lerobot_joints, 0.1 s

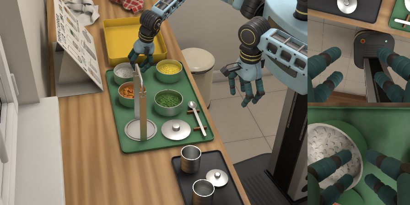R joints 108 78 -122 104 -99 65 39, 485 -410 61, 23 -5 -97, -95 18 -24, 15, tips 19 -16 131, 19 16 131, -19 16 131, -19 -16 131. L joints 131 49 -100 114 -58 98 -25, 375 165 304, 0 0 -100, 0 -100 0, 43, tips 19 30 131, 19 -30 131, -19 -30 131, -19 30 131. Torso joints 633. Base. Camera 1036 994 1151, -31 -70 -65, -91 40 0
{"right_j1.pos": 108.0, "right_j2.pos": 77.7, "right_j3.pos": -121.5, "right_j4.pos": 104.0, "right_j5.pos": -98.8, "right_j6.pos": 64.6, "right_j7.pos": 39.0, "right_grip.pos": 14, "right_thumb_x.pos": 18.6, "right_thumb_y.pos": -15.9, "right_thumb_z.pos": 131.0, "right_index_x.pos": 18.6, "right_index_y.pos": 15.6, "right_index_z.pos": 131.0, "right_middle_x.pos": -18.6, "right_middle_y.pos": 15.6, "right_middle_z.pos": 131.0, "right_ring_x.pos": -18.6, "right_ring_y.pos": -15.6, "right_ring_z.pos": 131.0, "left_j1.pos": 130.7, "left_j2.pos": 49.5, "left_j3.pos": -100.4, "left_j4.pos": 114.5, "left_j5.pos": -57.6, "left_j6.pos": 98.3, "left_j7.pos": -25.0, "left_grip.pos": 39, "left_thumb_x.pos": 18.6, "left_thumb_y.pos": 30.0, "left_thumb_z.pos": 131.1, "left_index_x.pos": 18.6, "left_index_y.pos": -29.7, "left_index_z.pos": 131.2, "left_middle_x.pos": -18.6, "left_middle_y.pos": -29.7, "left_middle_z.pos": 131.2, "left_ring_x.pos": -18.6, "left_ring_y.pos": 29.7, "left_ring_z.pos": 131.1, "t1.pos": 632.6, "forward.pos": 0.0, "left.pos": 0.0, "turn_left.pos": 0.0}

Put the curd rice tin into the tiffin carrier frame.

{"right_j1.pos": 106.3, "right_j2.pos": 77.2, "right_j3.pos": -122.1, "right_j4.pos": 103.6, "right_j5.pos": -99.6, "right_j6.pos": 62.5, "right_j7.pos": 39.6, "right_grip.pos": 14, "right_thumb_x.pos": 18.6, "right_thumb_y.pos": -15.6, "right_thumb_z.pos": 130.9, "right_index_x.pos": 18.6, "right_index_y.pos": 15.9, "right_index_z.pos": 131.2, "right_middle_x.pos": -18.6, "right_middle_y.pos": 16.0, "right_middle_z.pos": 131.2, "right_ring_x.pos": -18.6, "right_ring_y.pos": -16.0, "right_ring_z.pos": 131.2, "left_j1.pos": 130.7, "left_j2.pos": 49.5, "left_j3.pos": -100.4, "left_j4.pos": 114.5, "left_j5.pos": -57.6, "left_j6.pos": 98.3, "left_j7.pos": -25.0, "left_grip.pos": 39, "left_thumb_x.pos": 18.6, "left_thumb_y.pos": 29.6, "left_thumb_z.pos": 131.4, "left_index_x.pos": 18.6, "left_index_y.pos": -29.8, "left_index_z.pos": 131.5, "left_middle_x.pos": -18.6, "left_middle_y.pos": -29.8, "left_middle_z.pos": 131.5, "left_ring_x.pos": -18.6, "left_ring_y.pos": 29.9, "left_ring_z.pos": 131.5, "t1.pos": 632.6, "forward.pos": -0.1, "left.pos": -0.1, "turn_left.pos": 0.0}
